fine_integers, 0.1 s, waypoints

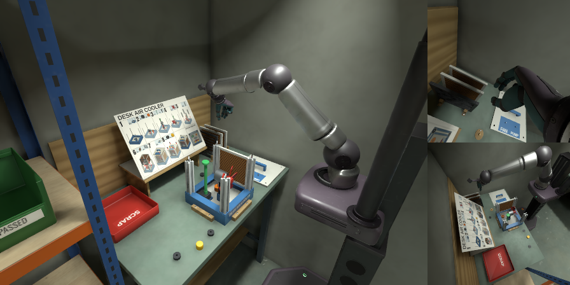R 681 -117 292, 17 -9 -98, -2 -100 8, 22, tips 15 28 125, 23 65 126, 6 65 126, -10 40 66, -22 39 59. Base. Camera -23 831 735, 56 -70 -46, -78 -63 1
68079,-11668,29202,30446,-127,2626,2248,1522,2788,12456,2327,6532,12576,593,6541,12593,-1002,4004,6603,-2168,3915,5944,0,0,0

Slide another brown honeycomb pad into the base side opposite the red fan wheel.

73015,-15565,27205,30540,-382,2686,2244,1528,2733,12447,2323,6526,12578,591,6535,12596,-1006,4012,6564,-2150,3874,5906,-1,49,0
